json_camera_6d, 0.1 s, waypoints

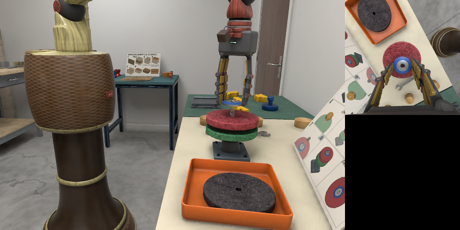R 173 -51 706, -1 96 29, -79 -19 58, 56. Camera 324, 0 -96 -28
{"arm": {"position": [0.173, -0.051, 0.706], "rotation": [-0.614, 0.224, -0.757, -0.790, -0.190, 0.584], "gripper": 0.056}}

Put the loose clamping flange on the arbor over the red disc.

{"arm": {"position": [0.174, -0.047, 0.707], "rotation": [-0.611, 0.225, -0.759, -0.792, -0.178, 0.584], "gripper": 0.048}}
